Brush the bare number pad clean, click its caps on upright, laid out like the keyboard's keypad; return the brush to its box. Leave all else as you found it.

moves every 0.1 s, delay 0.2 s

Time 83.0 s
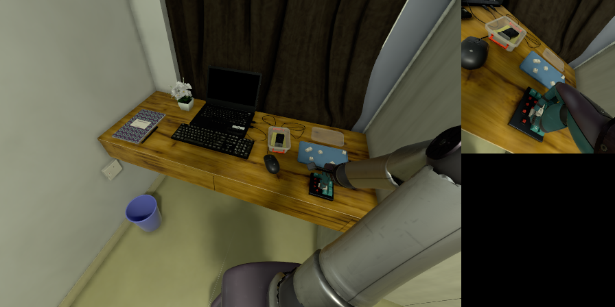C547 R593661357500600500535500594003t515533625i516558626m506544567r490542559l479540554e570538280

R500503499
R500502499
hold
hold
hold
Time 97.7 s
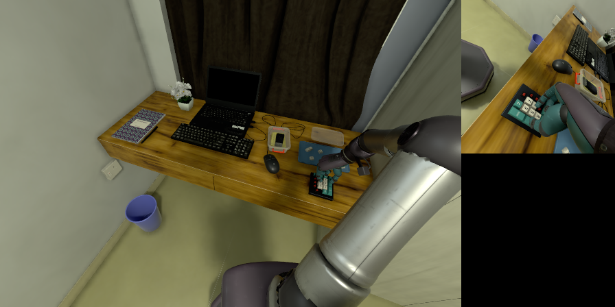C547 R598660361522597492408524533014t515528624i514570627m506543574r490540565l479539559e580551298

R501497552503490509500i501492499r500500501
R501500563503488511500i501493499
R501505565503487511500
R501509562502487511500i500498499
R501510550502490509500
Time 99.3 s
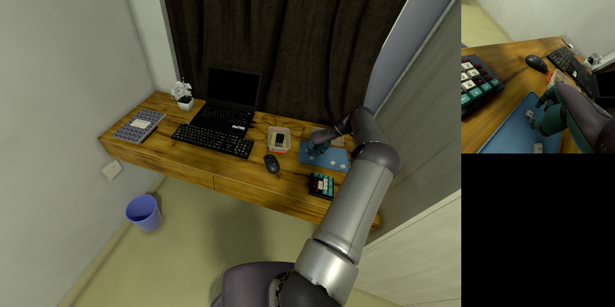C547 R598663399500600500400500508012t515528624i515566626m506543574r490540566l479539559e589589324

R499511499
R500508499
R500504499
hold
hold
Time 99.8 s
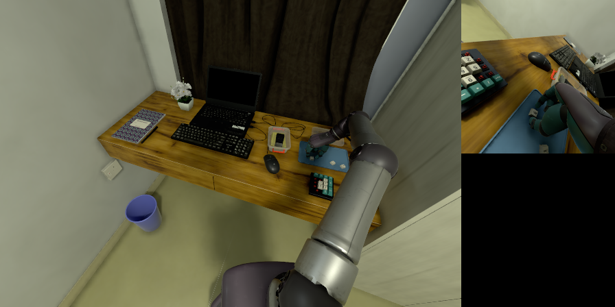C547 R598668399500600500400500507012t515528624i515566626m506543574r490540566l479539559e590592325

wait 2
Rt500505500i500494500
hold
Ri501494500
Rt500504500i501494500
Rt500504500
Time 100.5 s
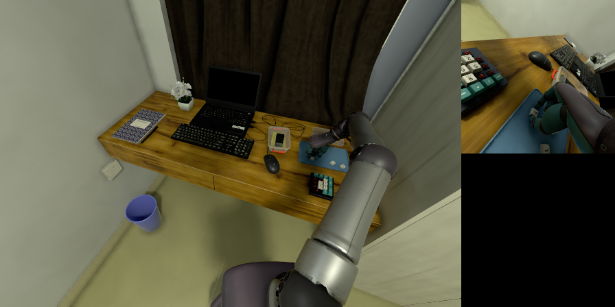C547 R598668399500600500400500507005t515532624i515561626m506543574r490540566l479539559e590592325

Rt500502499i500496499
Rt500505498i501494497m500500498r500500498l500500498
Rm500500497r500500497
R499497499t500508498i501493498m500500497l501500497
R499491499m500500497r500500497
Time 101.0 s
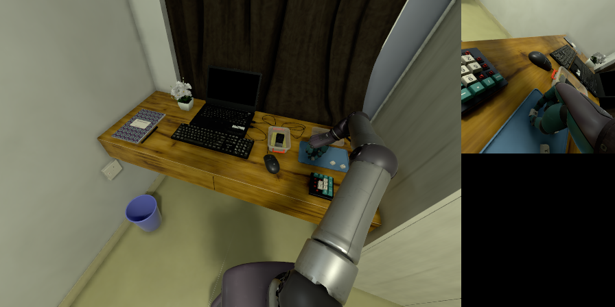C547 R598668399500600500400500507003t515532624i516558625m506543573r490540565l479539558e590592325

R499485497m500500497r500500497l501501498
R499481493500501499500t501507499m500500497l500501498
R498480483500504496500
R496481468499508493500m500501498r500501498l500501499
R494484454499511490500
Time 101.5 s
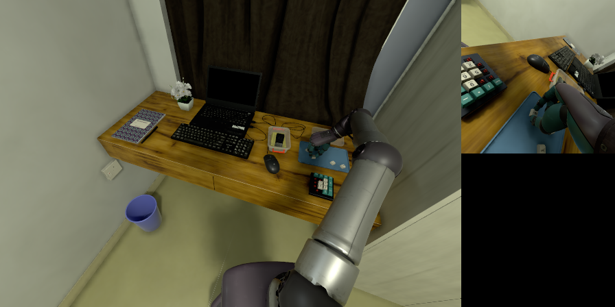C547 R598663398501600500400501508002t515533625i516558626m506543568r490540561l479540555e589588323

R493488444498512489500e481432459
R493493441498513488500
R493499443497512489500
R494502454497510491500
R496503469497507494500
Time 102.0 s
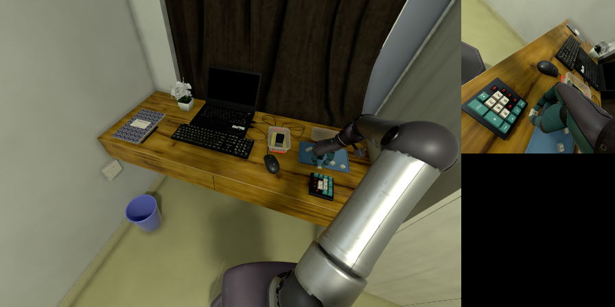C547 R596658376517599496405517525003t515533625i516558626m506545567r490541559l479541554e584561308

R498502484
R499501493
hold
hold
hold
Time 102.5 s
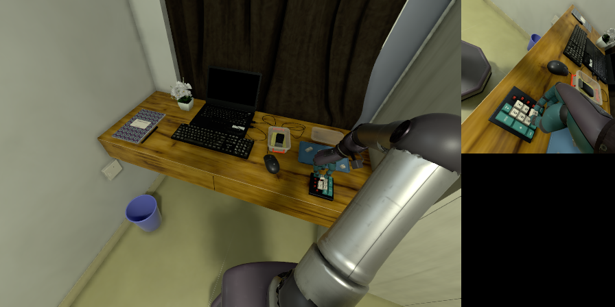C547 R595659366523597492408524532003t515533625i516558626m506545567r490541559l479541554e578551300

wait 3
R499501500500502500500
R499503500500504500500
R498506500501504500500t502507498i501494498r500501499
R499506500501503500500
R499506499
R499505499
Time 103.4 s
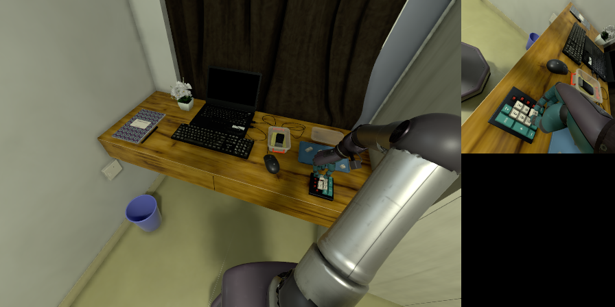C547 R595660366523597491410524535003t515533625i516558626m506545567r490541559l479541554e578552300

R499504499
R500503499
hold
hold
Rt499503499i501495499
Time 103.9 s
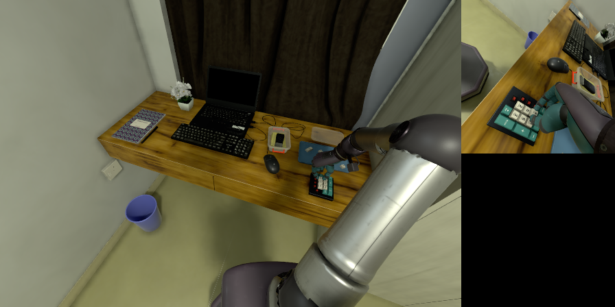C547 R595663366522597491410524537003t516533625i516558626m506545567r490542559l479541554e579552301

hold
hold
R500500499t500502500
Ri500496499
hold
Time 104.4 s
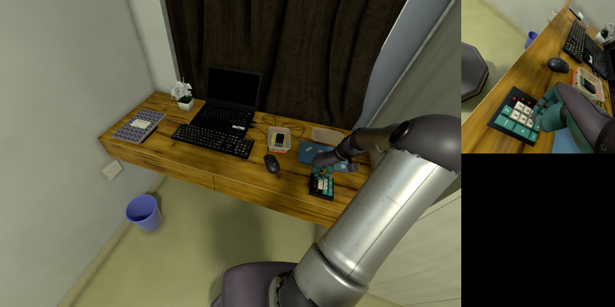C547 R595663366522597491410524536000t516539623i517554625m506544567r490542559l479541554e579552301

Rt500502499i501495498
hold
Rt500499500i500499499m500499501r500500502l501499501
Rt500493501i499507500m500500502r500499505l501498503
Rt499489501i498511500m500498505r500499504l500499502
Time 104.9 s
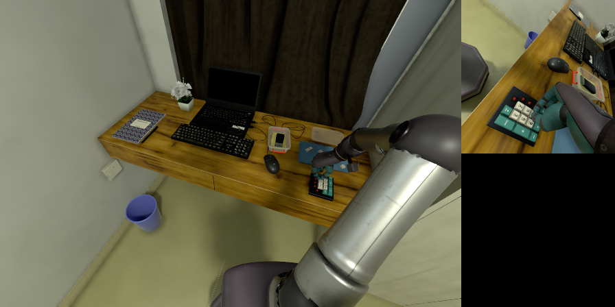C547 R595663366522597491410524536000t516540623i517553625m506544567r490542559l479541554e579552301

Rt499489501i498511501l500500502
Rt499489501i499508501m500499504r500500502l500500502
Rt499489502i499506501
Rt499489502m500501502r500500502l500500502
R501499499t499488502r500500502
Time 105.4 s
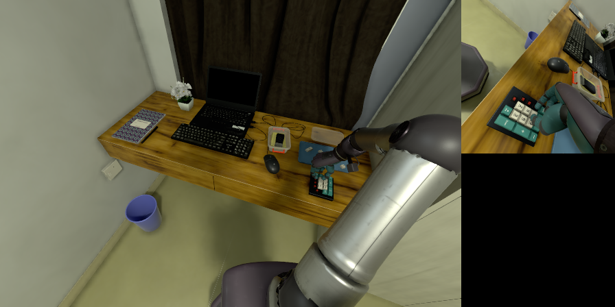C547 R595663366522597491410524537004t515534623i515563625m507542572r490541563l479539557e579552301

R501493498t499488502l500500501
R503487498500498500500t499487502
R510486497500497500500t500500501i500499500
R518490497500497500500t500505500i500498500
R516499497500498500500t501507499
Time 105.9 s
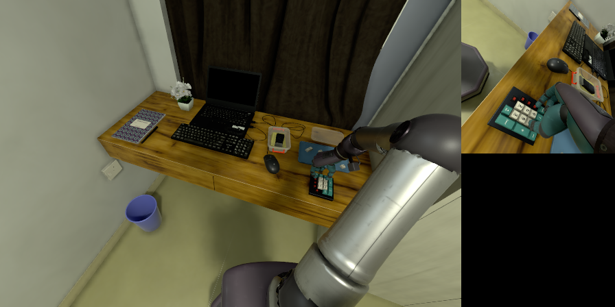C547 R595661366522597491410524536019t514522625i515568626m507543574r490541566l478539559e579552300

R508508498i500498500
R501513499
R500514499
R500511498
hold
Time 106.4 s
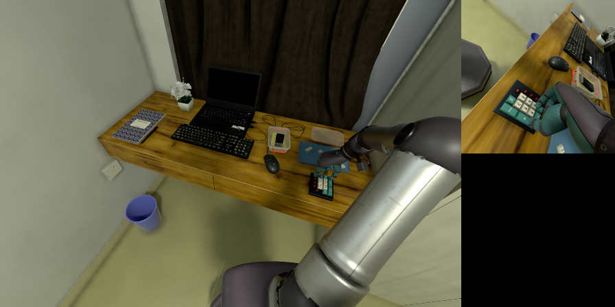C547 R600661365522597492409524533011t515528624i515565625m507543574r490541566l478539559e581553301

Ri500505501
Ri499506501
Ri499507501
R503508497i499507502
Ri499508502
R503506497i499509503
R503499497
R503491497i499510503
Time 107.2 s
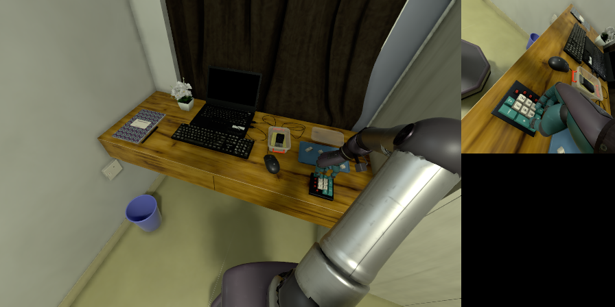C547 R599662366522597493409523533009t515528624i516562624m507543574r490541566l478539559e582554301

R503491499500503499500
R504492502500509500500
R509495507501522501500
R516496511502536503500i500496499
R521497514503547503500i500494499
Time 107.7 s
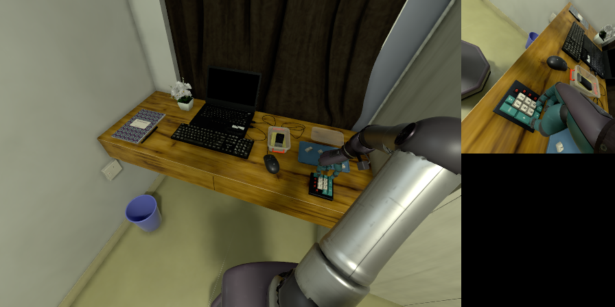C547 R601659365522597491410523537014t515528624i515572627m507543574r490541566l478539559e581553300

R524497516504553503500
R525498516505556503500
R525498517506557502500
R525500516506557501500e479494509
R524501516506557500500
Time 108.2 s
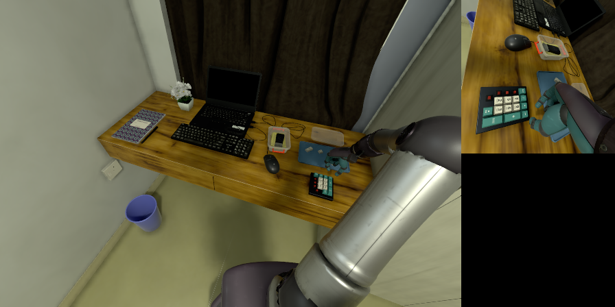C547 R609658372508598484455517587012t515528624i515566626m507543574r490541566l478539559e580551299

R524502516506557498500
R524503515505557497500
R523505516505556496500
R522505516505555495500
R521504516504552495500
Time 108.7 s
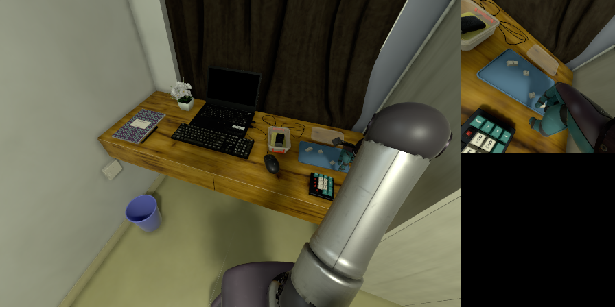C547 R620660379495600492541510591012t515528624i515566626m507543574r490541566l478539559e567550307

R519503515503548494500
R513501512502536495500
R507500508501523496500e466544528
R503499503e483525514
Re492513507
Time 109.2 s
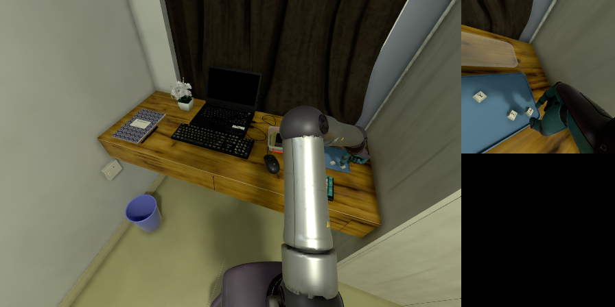C547 R630662386498600500593502537012t515528624i515566626m507543574r490541566l478539559e539570331

R500500500500501499500
hold
hold
hold
R501503499
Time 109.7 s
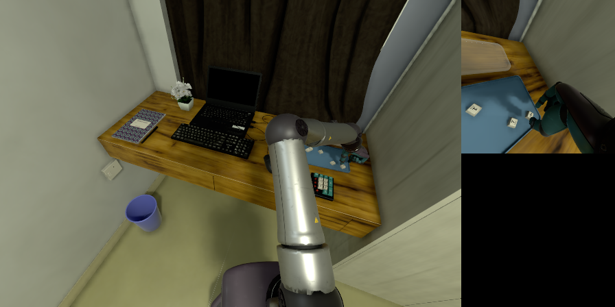C547 R630662387500600501596500528012t515528624i515566626m507543574r490541566l478539559e534577335

R501508499499500500500
R501512499
R500513499
R500511499
R500508499
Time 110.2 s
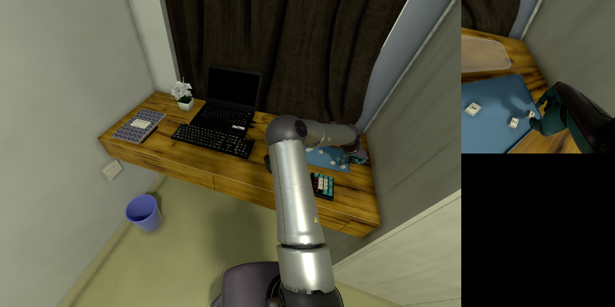C547 R631665387500600500596500528012t515528624i515566626m507543574r490541566l478539559e534578336

R500504499
hold
hold
R500499499500499500500
hold
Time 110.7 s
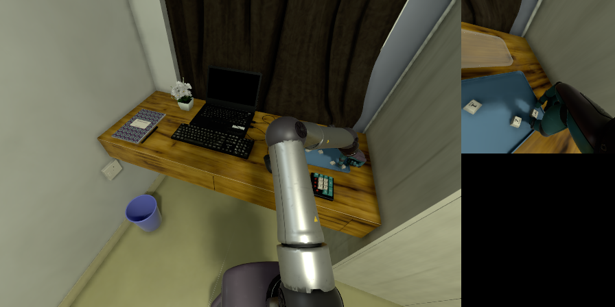C547 R631668387500600500596500527012t515528624i515566626m507543574r490541566l478539559e535580337

hold
hold
Rt500504500i501493499
hold
Ri501494500
Rt500504500i500496500
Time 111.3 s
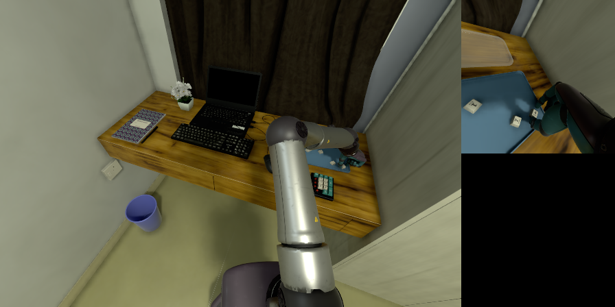C547 R631668387500600500596500528008t515530624i515563625m507543574r490541566l478539559e535579337

Ri500496500
Rt500499500i500499500
Rt500503499i501495499m500500499r500500499
Rt500505498i501494498m500500497r500500497l501500497
R500499499t500507498i501493498
R500495499i501494498m500500497r500500497
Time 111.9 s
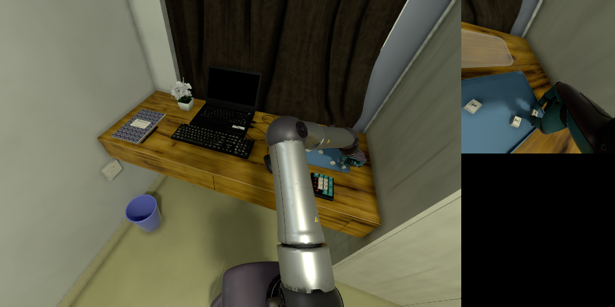C547 R631668387500600500596500528004t515532624i516558626m507543574r490541566l478539559e535579337

R499489499m500500497r500500497l500500498
R496484497500498500500t501506499m500500497l500500498
R491482494500494500500m500500497r499500497l500501498
R479482486500485500500
R466485477500477501500
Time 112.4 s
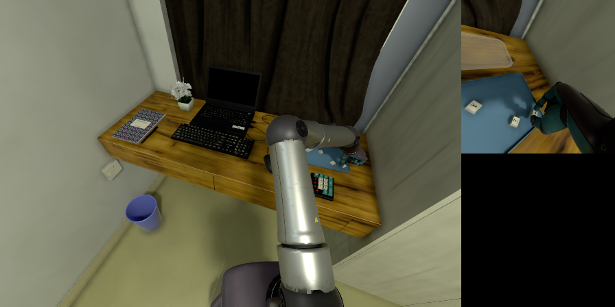C547 R630665387500600500596500529003t515533624i516557625m507544569r491541561l479539555e535577336

R454488470500470501500m500500499r500501499l500501499
R448490467500466501500
R448493468500465500500
R450495471500466500500
R455498473500469500500
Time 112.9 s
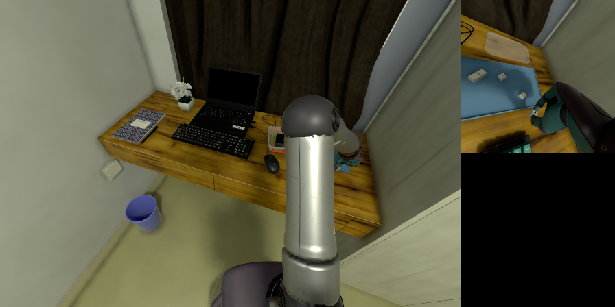C547 R615659377500600499580501561003t515533624i516557625m507544567r490541559l478541553e539552317

R458500475500472501500
R464502478500475501500
R474502484500482501500
R485501490501489501500
R493501495
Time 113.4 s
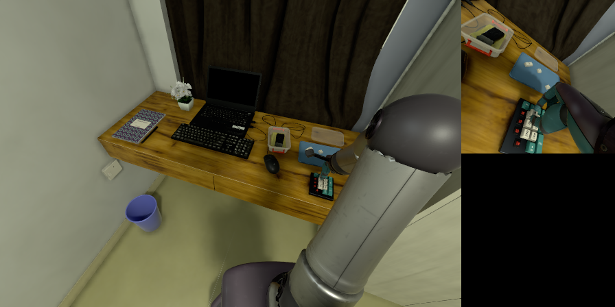C547 R594659365501600499543500590003t515533624i516557625m507544567r490541559l478541553e559538290

R498500498500498501500
hold
R500500500
hold
hold
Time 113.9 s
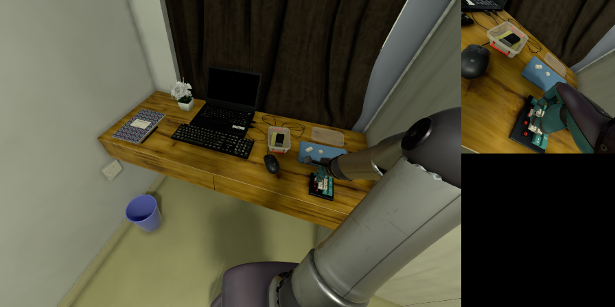C547 R590659363500600500533500594003t515533624i516557625m507544567r490541559l478541553e565538285

Rt502507498i500495498
hold
hold
hold
R500501499501501500500
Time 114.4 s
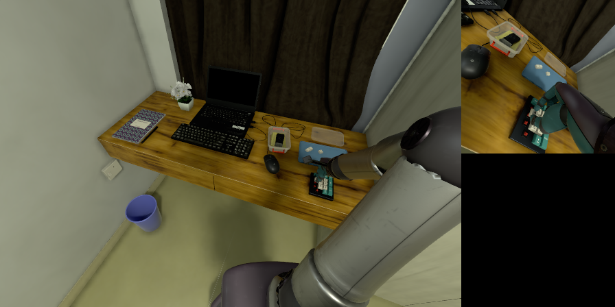C547 R590659363500600499533501594002t516533624i516558625m507544567r490541559l478541553e565538285

R499503500501502500500
R499506500500503500500
R500507500500503500500
R500506500
R500505499
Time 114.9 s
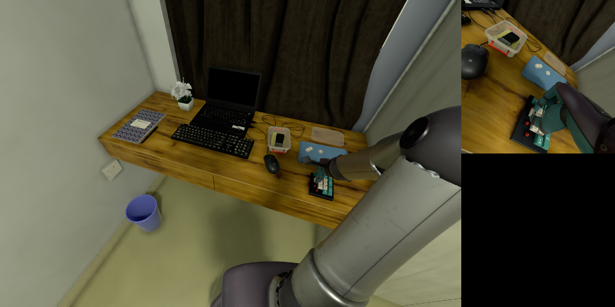C547 R590661363500600500536500593002t516533624i516558625m507544567r490541559l478541553e565538286

R500504499
R500503499
R500502499t500505499
hold
hold
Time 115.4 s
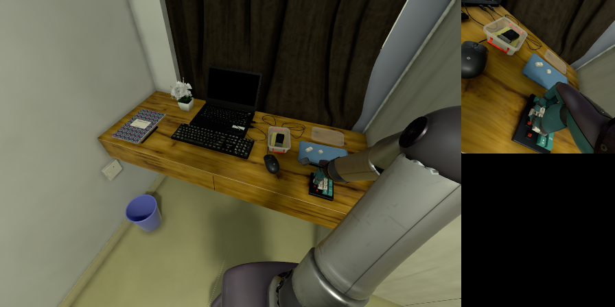C547 R590663363500600500537500593002t516533624i516558625m507544567r490541559l478541553e567540287

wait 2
Rt500503499i500498500
Rt501500500i500499500
Rt500498500i500502500
Rt500496500i500504500
Rt499495500i499507500m500500502r500500502l500500501
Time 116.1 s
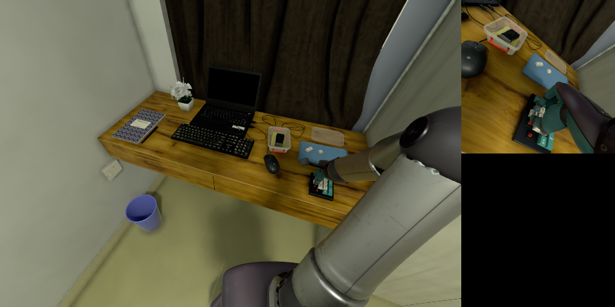C547 R590663363500600500537500593003t516533624i516557625m507544566r490541559l478541553e567540288

Rt499495500i499507500m500499503r500498503l500499504
Rm500498504r500498503
Ri499504500m500499504r500499503l500500502
R500497499498499501500l500500502
R500491500493499503500t500501500i500501500r500500502
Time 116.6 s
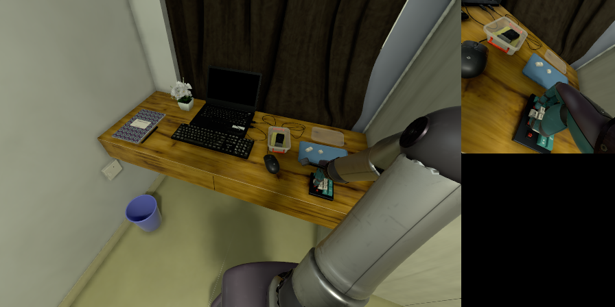C547 R590663363500600500537500593012t515527624i515565625m507543569r490540562l478540556e567540288

R500486498488498505500t500502500i500499500m499501502r500500502
R498485491483497506500r500500502
R498492485483498506500
R499502488m500501501l501499501
R500510494
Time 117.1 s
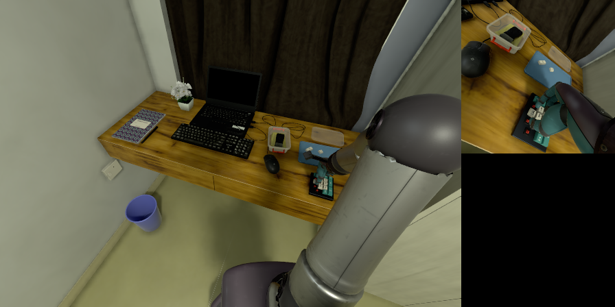C547 R590660362495599487534514593012t515528625i515566625m506543573r490540565l478540558e556538292

R500514498
R500513499
hold
Ri499504502
Ri499505502
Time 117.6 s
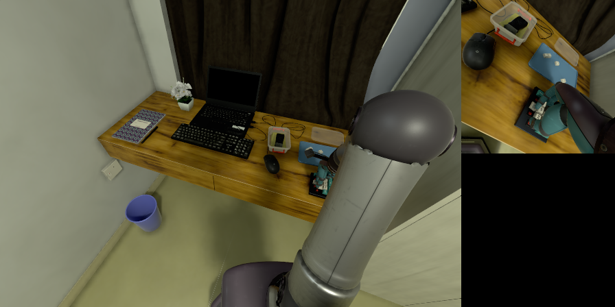C547 R590662359492597479533523592010t515528625i515562624m506544574r490540566l479539559e554540296

R498508495498500501500i499506503
R498508495i499507502
Ri499508502
Ri499509502
R498504495i499510502
R498496495i498511503
R500491497i498511502
R504491502500502500500
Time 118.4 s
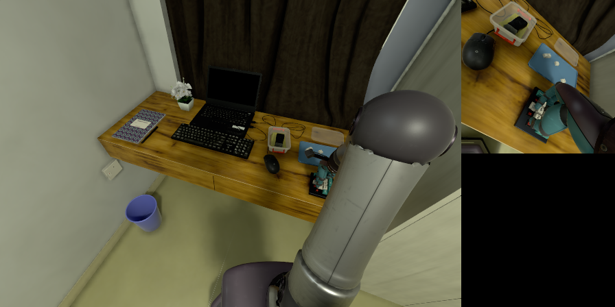C547 R590661359492597479533523592011t515528625i516563625m506544574r490540566l479539559e554540296

R511493511502508499500
R521495522504516498500i500498500
R531496532506522497500i501494499
R538498539507527495500i501493499
R541500542508530494500
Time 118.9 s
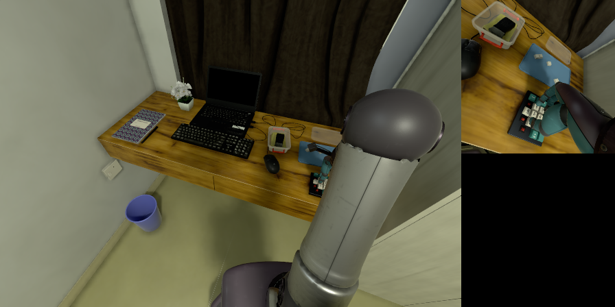C547 R595658364490598482545521587015t515528625i514571627m506544574r490540566l479539559e552540297

R542503544507531493500
R541505543507530492500
R539508541506529492500
R532508534505524493500
R521506523503516494500
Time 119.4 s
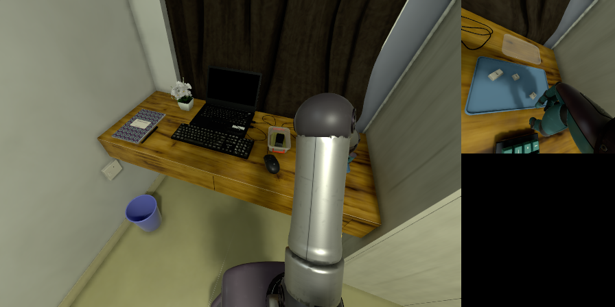C547 R613660384494600496580507559012t515528625i515566626m506544574r490540566l479539559e543553317

R511503512502509496500
hold
R501501501
hold
hold
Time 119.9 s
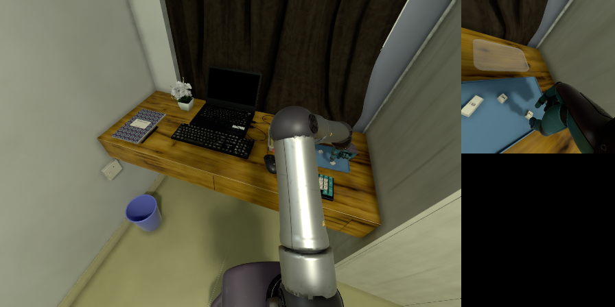C547 R621662392500600500591500542012t515528625i515566626m506544574r490540566l479539559e535568330

hold
R501503499
R502508499
R502512499500500501500
R501513499
R500511499
